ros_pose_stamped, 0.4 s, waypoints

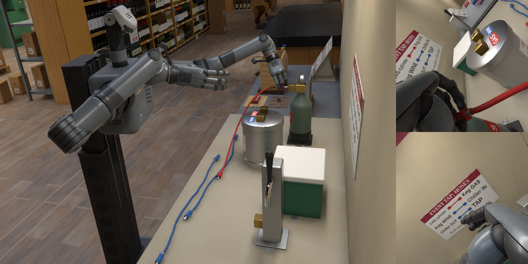R 436 -124 513, 53 82 -23, 82 -56 -13, 96, tips 17 -13 122, 29 106 123, 6 107 125, -18 107 121. L 692 379 278, 33 -7 -94, -13 99 -12, 1, tips 16 -31 108, 25 -58 111, 6 -37 97, -14 -43 56. Base. Camera 611 -1353 872, -18 89 -42, 98 16 -9
right_pose: {position: {x: 0.4356, y: -0.1240, z: 0.5130}, orientation: {x: -0.712, y: -0.329, z: -0.524, w: 0.332}}
right_gripper: {position: 0.0960}
right_thumb: {thumb_x: 0.0168, thumb_y: -0.0127, thumb_z: 0.1219}
right_index: {index_x: 0.0291, index_y: 0.1060, index_z: 0.1235}
right_middle: {middle_x: 0.0056, middle_y: 0.1070, middle_z: 0.1246}
right_ring: {ring_x: -0.0180, ring_y: 0.1068, ring_z: 0.1211}
left_pose: {position: {x: 0.6924, y: 0.3792, z: 0.2784}, orientation: {x: -0.071, y: 0.983, z: -0.047, w: 0.162}}
left_gripper: {position: 0.0007}
left_thumb: {thumb_x: 0.0161, thumb_y: -0.0308, thumb_z: 0.1080}
left_index: {index_x: 0.0249, index_y: -0.0584, index_z: 0.1106}
left_middle: {middle_x: 0.0056, middle_y: -0.0375, middle_z: 0.0965}
left_ring: {ring_x: -0.0136, ring_y: -0.0430, ring_z: 0.0563}
base: {forward: 0.0000, left: 0.0000, turn_left: 0.000}

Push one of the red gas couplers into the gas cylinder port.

right_pose: {position: {x: 0.4354, y: -0.1241, z: 0.5130}, orientation: {x: -0.712, y: -0.329, z: -0.525, w: 0.332}}
left_pose: {position: {x: 0.7005, y: 0.3778, z: 0.2789}, orientation: {x: -0.072, y: 0.983, z: -0.047, w: 0.163}}
left_gripper: {position: 0.0000}
left_thumb: {thumb_x: 0.0200, thumb_y: -0.0494, thumb_z: 0.0984}
left_index: {index_x: 0.0241, index_y: -0.0401, index_z: 0.0958}
left_middle: {middle_x: 0.0056, middle_y: -0.0324, middle_z: 0.0975}
left_ring: {ring_x: -0.0134, ring_y: -0.0426, ring_z: 0.0564}
base: {forward: 0.0001, left: 0.0000, turn_left: 0.000}
